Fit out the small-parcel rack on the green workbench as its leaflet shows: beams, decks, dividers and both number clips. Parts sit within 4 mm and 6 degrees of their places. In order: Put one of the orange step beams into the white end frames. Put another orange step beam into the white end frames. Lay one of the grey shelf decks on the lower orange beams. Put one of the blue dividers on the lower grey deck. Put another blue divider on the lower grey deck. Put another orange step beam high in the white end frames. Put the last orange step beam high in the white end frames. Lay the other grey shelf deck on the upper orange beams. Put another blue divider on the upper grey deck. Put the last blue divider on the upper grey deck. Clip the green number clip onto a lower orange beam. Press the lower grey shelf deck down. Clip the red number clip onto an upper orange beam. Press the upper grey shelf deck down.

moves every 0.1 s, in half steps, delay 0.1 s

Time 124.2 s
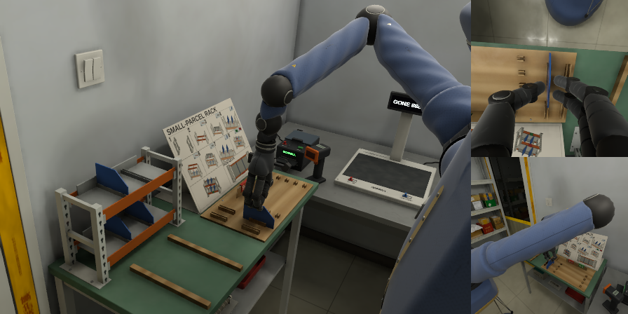C526 R527676526497600496450495414014t500481676i515517678m485517678e609545587

hold
hold
hold
Rt500503500i500497500m500496500
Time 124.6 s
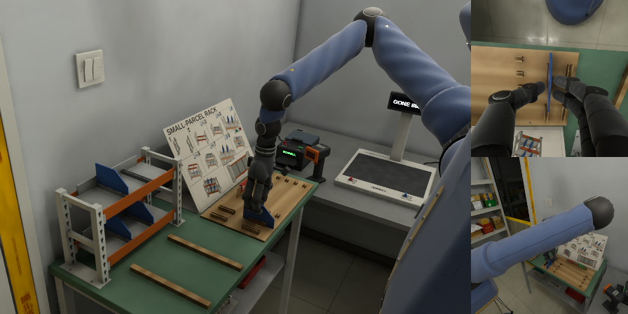C526 R527678526497600496450495414014t500481676i515517678m485517678e609545588

Ri500496500
R500498498t500504500m500495500
Rt500504500i500496500m500495500
Ri500496500m500495500
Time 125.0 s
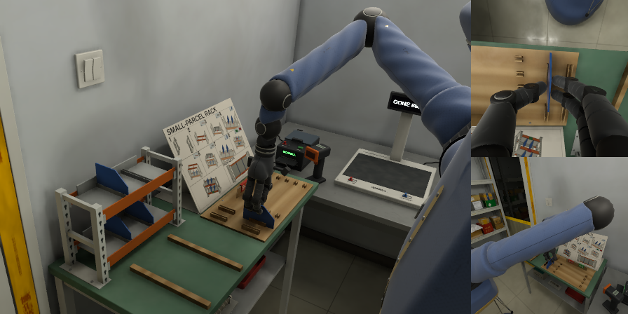C526 R527678526497600496450495414008t500484676i515514678m485514678e609546588

Rt500504500i500496500m500495500
Ri500496500m500496500
Rt500499500i500499500m500499499
Rt500508496i500494497m500492496
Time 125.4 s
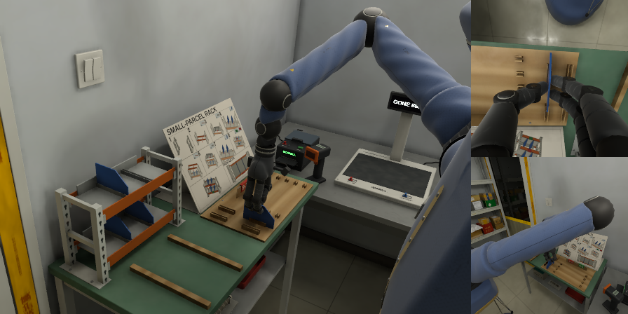C526 R527678526497600496450495414000t500487677i515510678m485509679e609546588

Rt500518491i500487494m500485493
Rt500525487i500482491m500480491
Rm500481491
hold
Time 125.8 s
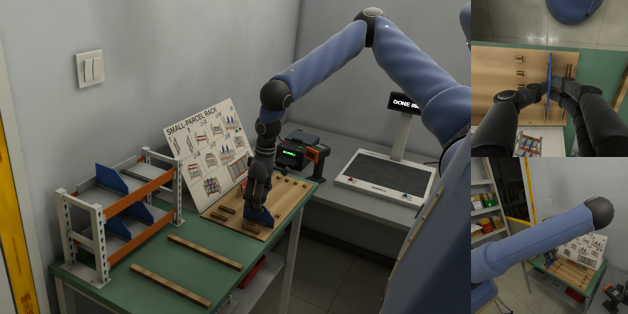C526 R527678526497600496450495414000t500489675i515509677m485508678e609546588

R501498496
R500496498
R500480498
R501460496
R501432494500500500500e528470497
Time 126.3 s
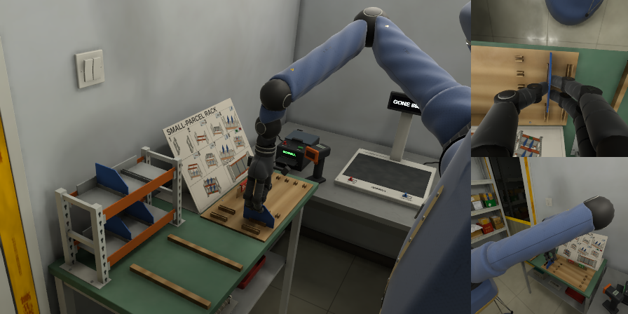C526 R527676526497600496450495414000t500489675i515509677m485508678e609545588

R500410494498500501500e534458490
R496396491e534452488
R489388487498500500500e527450484
R469400476e498452477
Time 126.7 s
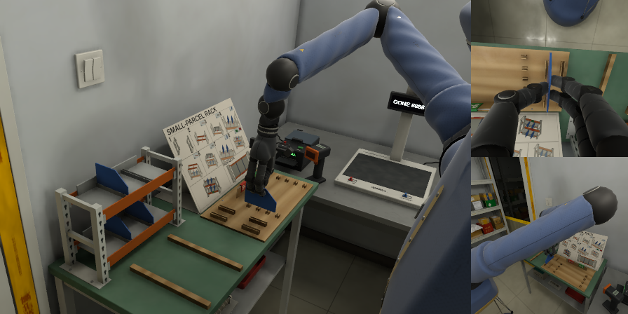C526 R527656525496600495450493414000t500489675i515509677m485508677e617533584

R446418461e464454470
R424432450e435458463
R412436442e421458453
R406438441500500500500e420462449
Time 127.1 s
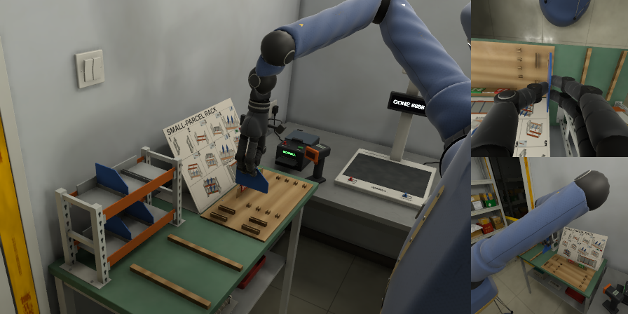C526 R513639517496600494450493414000t500489675i515509677m485508677e604523575

R406438441e421466447
R403446442e417472444
R401456444e418480442
R407470453e425490448
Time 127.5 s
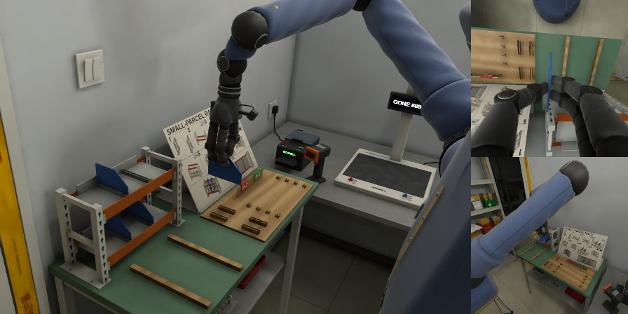C526 R492627505497600494450493414000t500489675i515509677m485508677e586515562

R421482463500500502500e437498457
R443490473e454502472
R459496481e466506481
R460496486e468506481
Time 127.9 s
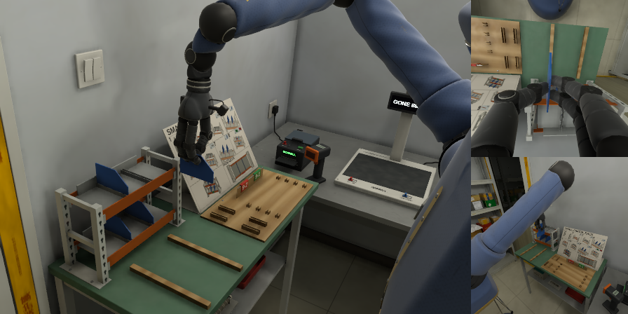C526 R476624498497600494450493414000t500489675i515509677m485508678e574514553

R448498487e459508475
R426500489e445510463
R412502498e437514455
R411504510e441518458
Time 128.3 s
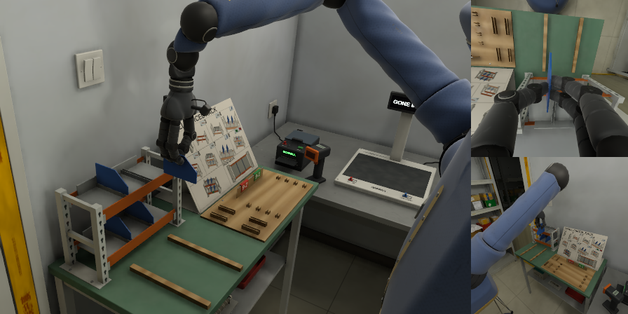C526 R463624496497600493450493414000t500489675i515509677m485508678e563515545

R416504522e446520461
R426502531e453520467
R436502533e458520471
R450502526e465518477
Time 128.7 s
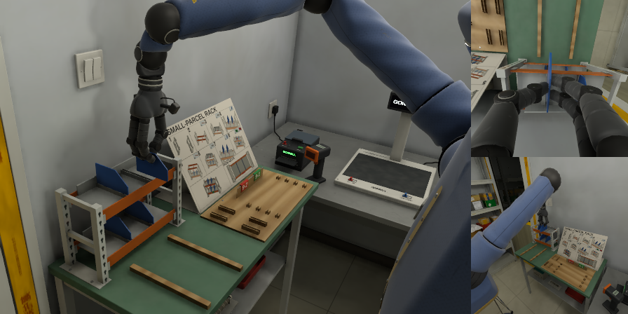C526 R445625502497600493450493414000t500489675i515509677m485508677e553519537

R465502518e473516483
R483498508e486510490
R496498501
hold
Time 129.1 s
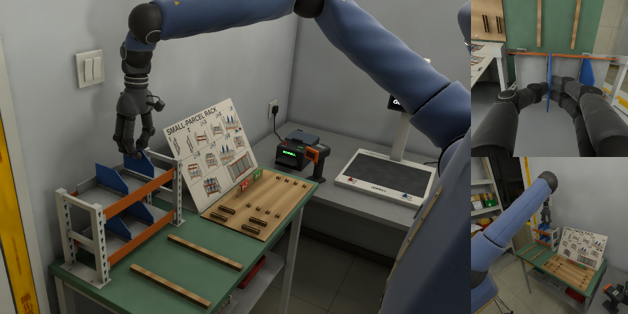C526 R438626506496600494450493414000t500489675i515509677m485508677e550520534

hold
hold
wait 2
R500498498
R496502499502498500500
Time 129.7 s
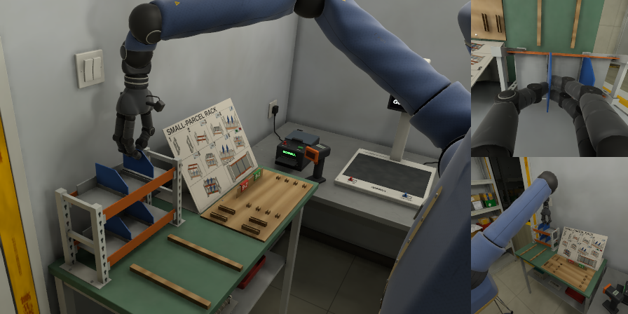C526 R438626506496600494450493414000t500489675i515509677m485508678e550520535

R494504500
R492504500504498501500
R496506499
R501508496
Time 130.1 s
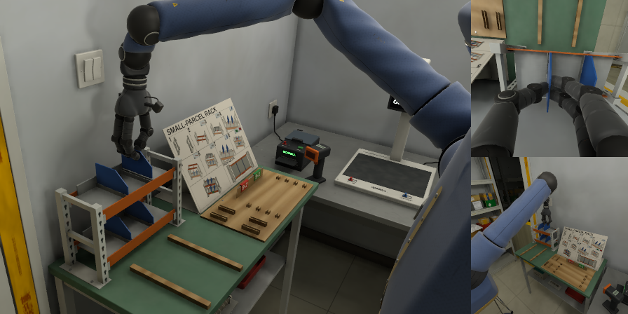C526 R436627507496600495451494413000t500489675i515509677m485508678e548521533

R503508497
R501508496
R501508496
R501510496
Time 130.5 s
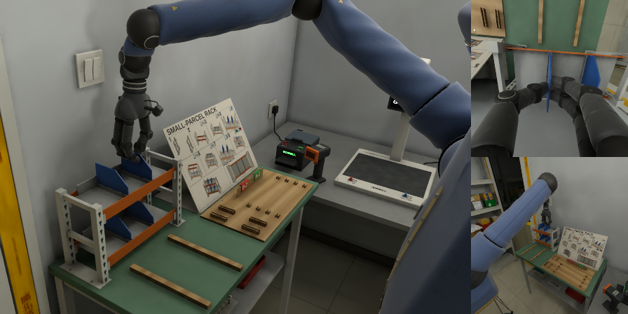C526 R437630507496600496451494413000t500489675i515509677m485508678e548522534

R500508498
R500504498
hold
R503500497
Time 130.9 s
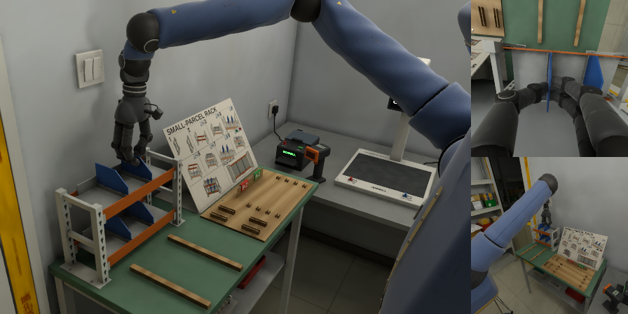C526 R437631507496600496451494413000t500489675i515509677m485508678e548523534

hold
Rt500522489i500483492
Rt500511495i500492497m500491496
R501498496t500499500i500500501m500500501
Rt500498500i500502500m500502500
R500496498t500498500i500503500m500503500
Rt500497499i500504499m500504499
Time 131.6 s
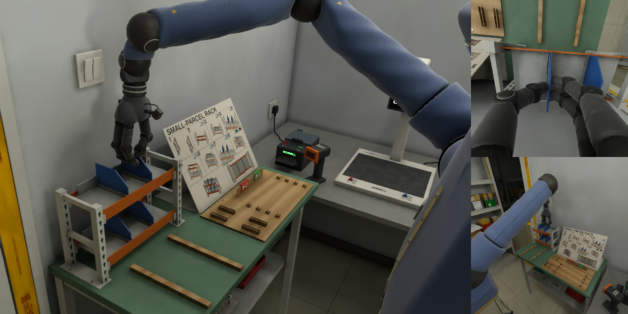C526 R437631507496600496451494413002t500486676i515511677m485510678e548523534

Rt500495500i500505500m500507500
Ri500505500
Rt500497501i500504501
Rt500498501i500503501m500503500
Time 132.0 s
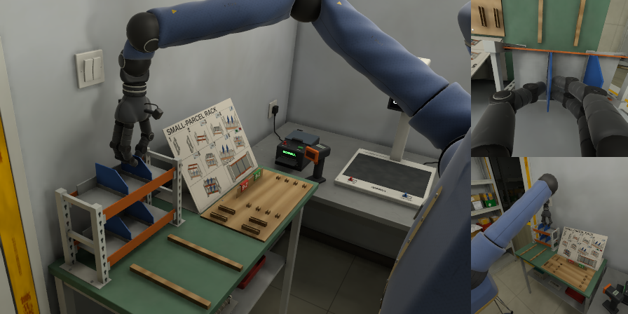C526 R437631507496600496451494413012t500482676i515516677m485517678e548523534

R503488495
R508474492i500502500
R521460491
R536456495500500498500
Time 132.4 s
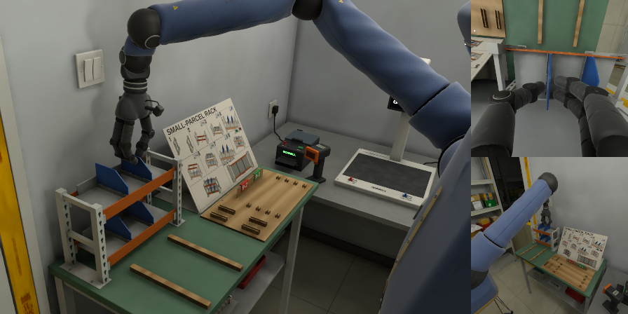C526 R439626506495600496451494413015t500481676i515518678m485518678e550520535

R558466507503500497500e533470515
R578482518505500495500e546472528
R594500534505494495500e560482548
R601514548507486498500e572490560
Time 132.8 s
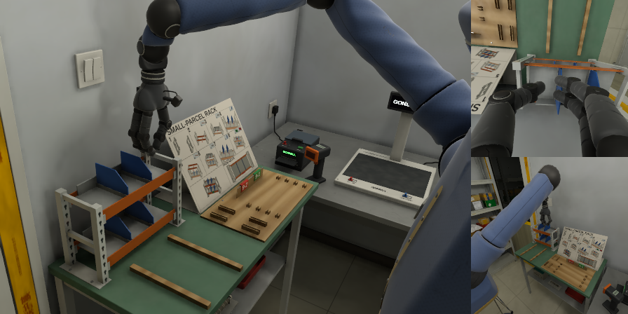C526 R452622509497600498452497413015t500481676i515519678m485518678e558515539

R598526562506474501500e576496565
R589536570507462504500e578502565
R584542575509456504500e578508565
R580544576509454504500e579512561
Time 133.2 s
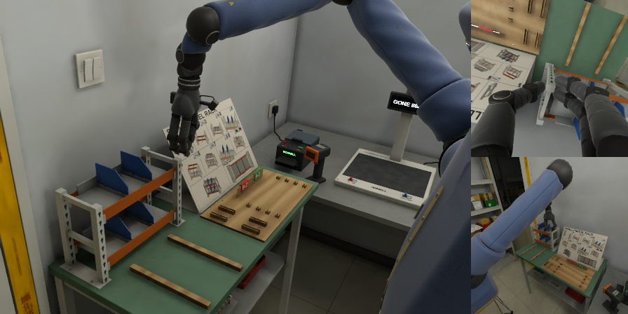C526 R472629524494600503472501404015t500481676i515519678m485518678e576512553

R577546577509452506500e584516561
R578548576511452507500e584520559
R577546577511452505500e585520555
R577546577513452505500e586524553
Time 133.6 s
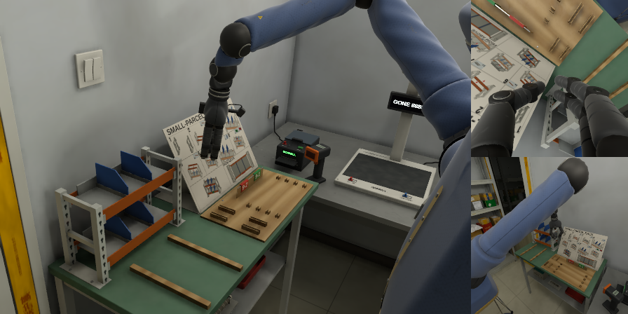C526 R489640541488599507508508401015t500481676i515519678m485518678e595515566

R577548577513452505500e590530552
R579546578514452503500e593534548
R579546578516452504500e592538544
R577546577517454504500e596542543
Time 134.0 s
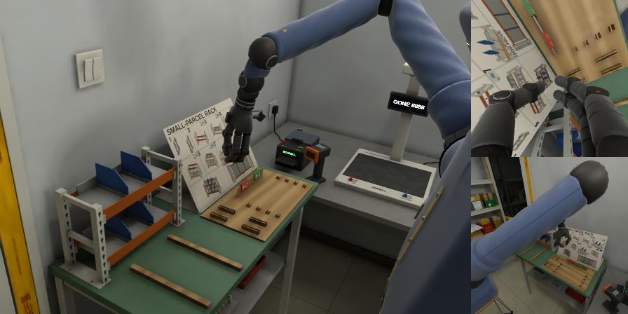C526 R506651559481598510543518411015t500481676i515519678m485518678e615520577

R577546577518454503500e599548542
R577548577518454503500e602554538
R572550572516458502500e600562536
R566552566516464502500e594578536
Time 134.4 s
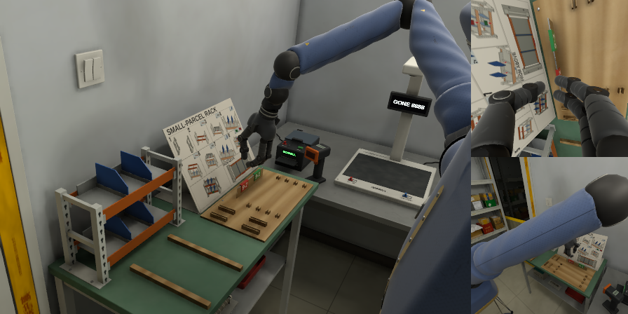C526 R524663578474595515572529437015t500481676i515519678m485518678e642533587

R553556559514470502500e583596538
R543560548510480501500e572604535
R530552535506490500500e551596527
R517538521504496499500e532578521
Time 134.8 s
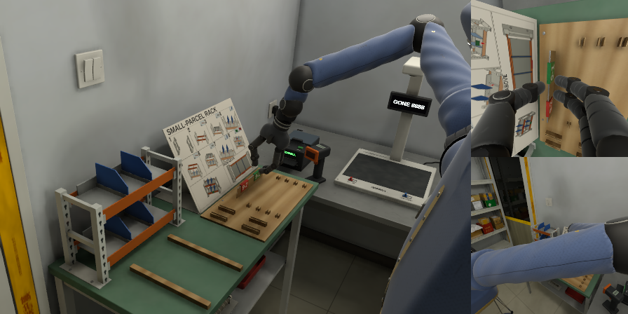C526 R534676590471594517581534452015t500481676i515519678m485518678e657553594

R508520508502498500500e518548511
R504506501
hold
hold
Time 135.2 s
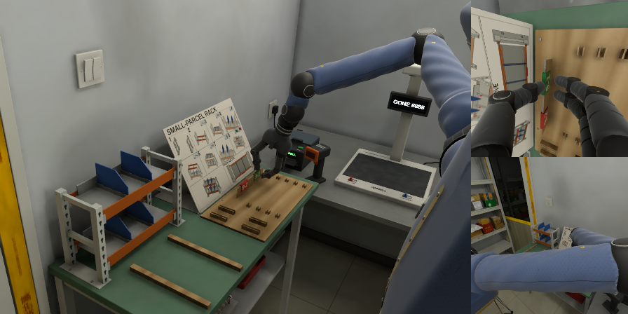C526 R535679591470594517581534453015t500481676i515519678m485518678e660559596

Rt500496500i500498500m500498500
Rt500484501i500482493m500482493
Rt500484501
Rt500483500i500483492m500483492
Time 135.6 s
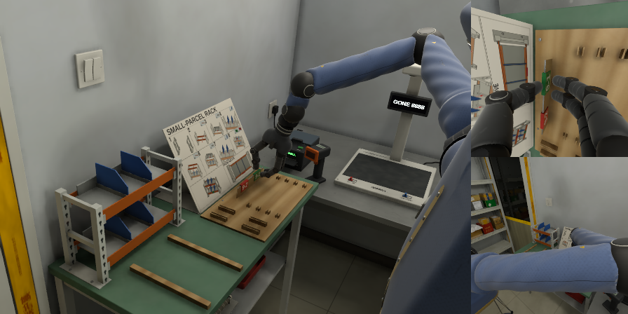C526 R535679591470594517581534453015t500472677i515510675m485509675e660559596

Rt500488499i500490494m500491494
hold
hold
Rm500499499
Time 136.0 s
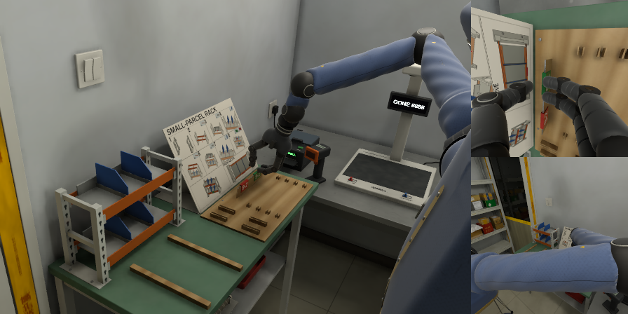C526 R535679591470594517581534453018t500456676i515496667m485497667e660559596

Rt500499500
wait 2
R501506496e499518504
R501516496e500528506
R501520496e500532506
R500520498e505526505
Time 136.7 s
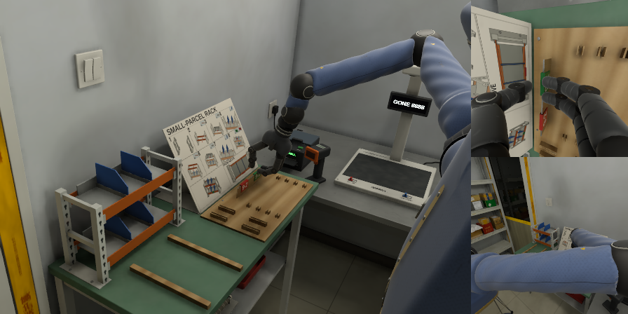C526 R535682591471594517581534453018t500456676i515496667m485497667e659562597

R500512498e503528505
R500504498e507522504
R498500500e503520503
R496498499e503518503
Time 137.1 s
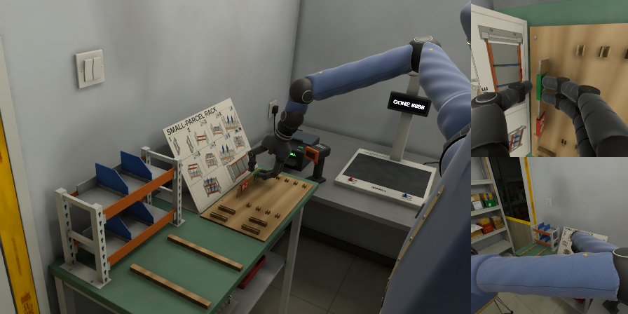C526 R535685591470594517581534453018t500456676i515496667m485497667e660566597

Re501514502
hold
R500496498
Ri500500499
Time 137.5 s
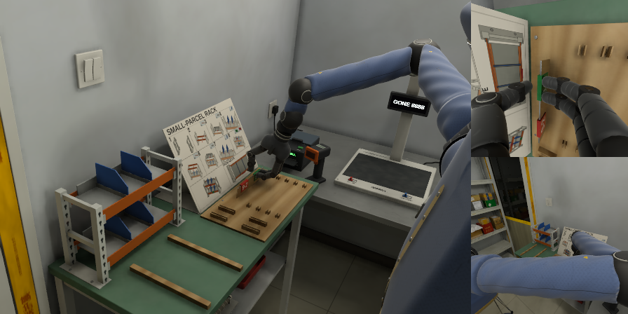C526 R534685591470594517581534453018t500456676i515496667m485497667e660568598

hold
Rt500508500
Rt500503502
Rt500503502
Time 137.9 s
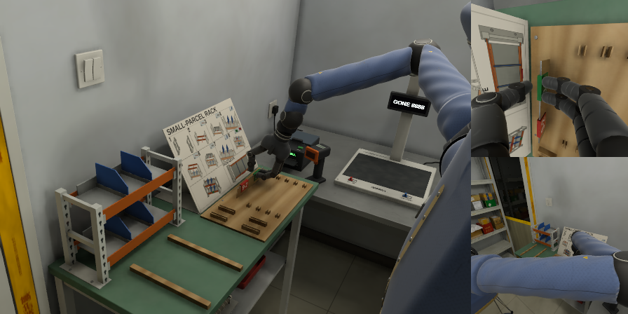C526 R534685591470594517581534453017t500457676i515496667m485497667e660568597

Rt500503502
Rt500505501
Rt500506501i500500501
Rt500507500
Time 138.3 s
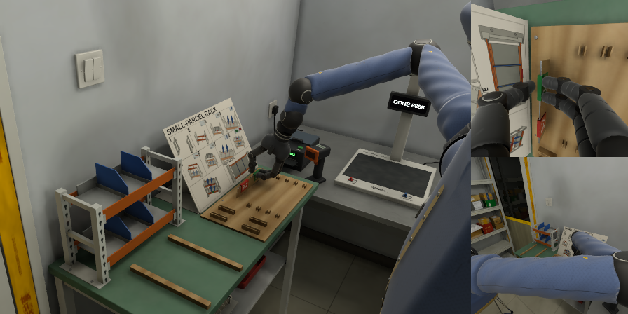C526 R534685591470594517581534453011t500463679i515496667m485497667e660568598

Rt500508500
Rt500508500
Rt500508500
Rt500509499i500499499m500499500
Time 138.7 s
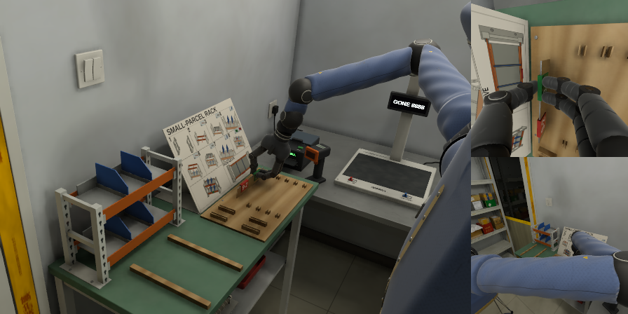C526 R534685591470594517581534453004t500470679i515497668m485497667e660568598

Rt500509498i500498498
Ri500497497m500497499
R501496496i500496497m500496499
R501482496i500495497m500495498e510510501
R501466494i500494497m500494497e516522502
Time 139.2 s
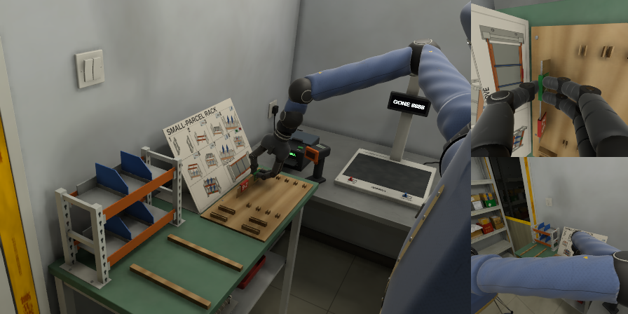C526 R534685591470594517581534453002t500472680i515497667m485497668e660568597

R503452482501500502500e522528502
R500450467503500503500e514516502
R489460439503500503500i500499500m500499498
R472472414503500505500
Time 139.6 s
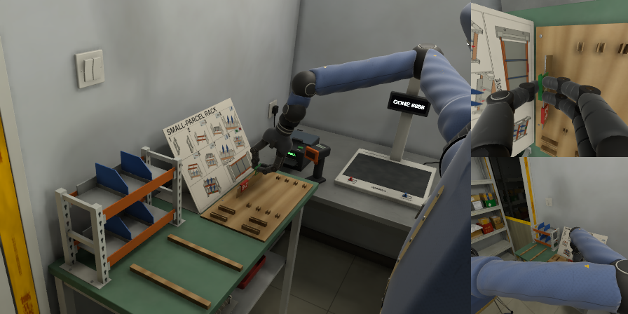C526 R534675587468593518581536454002t500472680i515497667m485497668e661571598

R458486396503500505500i500498500
R450492390503500505500m500497497e409470500
R449496392503500505500i500495498m500495497e398466495
R453496399503500505500i500494497m500494497e401468491
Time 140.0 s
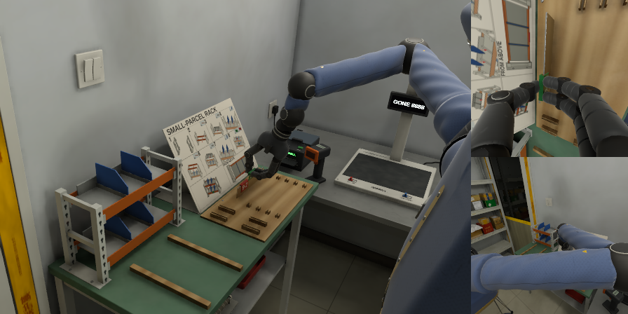C526 R525673565465591521579541454002t500473679i515498668m485498667e642564597

R454496397501500504500e394464485
R449494392501500504500e382464478
R447494385503498505500e370468469
R445496385503498505500e364472459
